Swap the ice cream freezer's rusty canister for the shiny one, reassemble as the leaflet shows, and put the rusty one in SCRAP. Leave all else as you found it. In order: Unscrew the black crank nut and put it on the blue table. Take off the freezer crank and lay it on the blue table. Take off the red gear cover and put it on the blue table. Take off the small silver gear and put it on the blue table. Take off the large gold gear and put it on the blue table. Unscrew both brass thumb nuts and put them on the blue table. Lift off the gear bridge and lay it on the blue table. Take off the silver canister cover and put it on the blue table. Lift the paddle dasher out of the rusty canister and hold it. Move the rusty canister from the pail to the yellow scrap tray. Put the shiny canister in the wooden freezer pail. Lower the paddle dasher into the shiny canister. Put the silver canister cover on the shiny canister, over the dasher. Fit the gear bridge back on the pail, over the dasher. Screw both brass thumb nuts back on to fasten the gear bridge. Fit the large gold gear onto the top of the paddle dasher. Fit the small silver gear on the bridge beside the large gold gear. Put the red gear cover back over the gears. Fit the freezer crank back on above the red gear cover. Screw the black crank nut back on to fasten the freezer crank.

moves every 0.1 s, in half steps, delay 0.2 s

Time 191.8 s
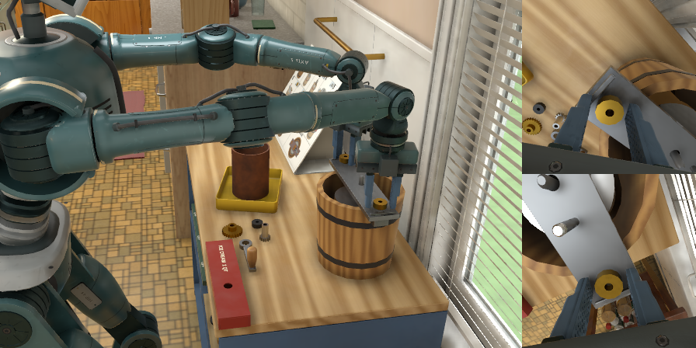C527 R556648496499600500600501506037e491588459 L545649548499600500572500430037e473588565

R501500502500382500500 L500500500498382501500
R502500499502382499500 L500500500500382500500
R500500500502382499500 L500500500500382500500
R500498500499382498500 L500500500500382500500
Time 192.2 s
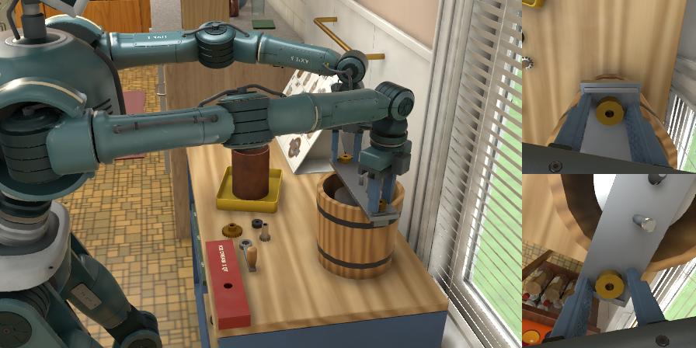C527 R556648496499600499561501579037e491589460 L545649548499600500600501508037e473587564

R501498502499380498500 L500500500500382500500
R501500502500382500500 L500498500500382500500
R500502500500382500500 L500498500500382500500
R500502500500382500500 L500500500500382500500
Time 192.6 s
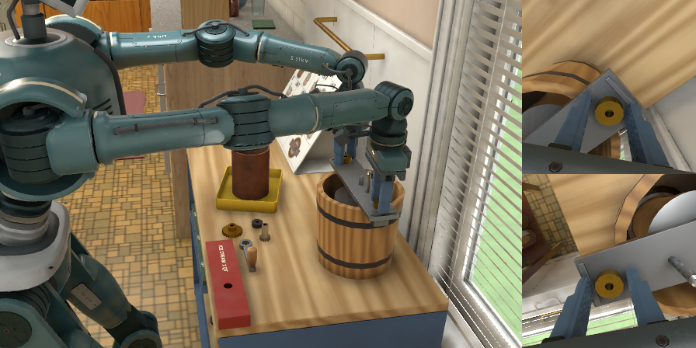C527 R556648496500600499479501598037e492589459 L545649548500600500559500581037e473587565

R500500500500382500500 L500500500498382501500
R500500500500382500500 L500500500498382501500
R500500500500382500500 L500500500500382500500
R500500500500382500500 L502500499501382502500
